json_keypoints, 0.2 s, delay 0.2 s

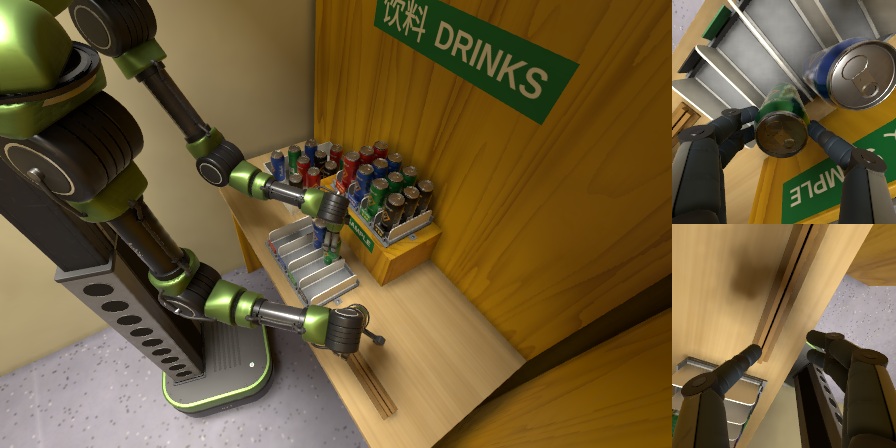R 474 -380 130, 0 0 -100, -71 -70 1, 49, tips 0 -33 145, 12 32 146, -12 33 146. L 527 -52 139, -3 -2 -100, 52 86 -3, 49, tips 0 32 145, 12 -34 146, -12 -33 146. Base. Camera 293 -662 1010, 23 60 -77, 96 -29 6
{"right": {"points": [474.5, -379.4, 250.0, 498.5, -355.7, 129.8, 449.6, -404.2, 130.3], "thumb": [0.0, -33.4, 145.1], "index": [11.5, 32.5, 146.2], "middle": [-11.5, 32.6, 146.2]}, "left": {"points": [530.0, -49.7, 259.3, 544.5, -22.9, 138.3, 509.1, -81.6, 140.5], "thumb": [0.0, 32.1, 144.6], "index": [11.5, -34.2, 146.2], "middle": [-11.5, -32.9, 146.2]}, "base": [0.0, 0.0, 0.000]}

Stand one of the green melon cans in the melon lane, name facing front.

{"right": {"points": [474.8, -379.3, 250.1, 498.9, -355.5, 129.8, 449.6, -404.4, 130.3], "thumb": [0.0, -33.7, 145.2], "index": [11.5, 32.7, 146.1], "middle": [-11.5, 32.9, 146.1]}, "left": {"points": [529.9, -49.8, 259.6, 545.6, -20.7, 138.5, 507.5, -83.9, 140.8], "thumb": [0.0, 35.7, 144.9], "index": [11.5, -37.2, 146.6], "middle": [-11.5, -36.0, 146.7]}, "base": [0.0, 0.1, 0.000]}
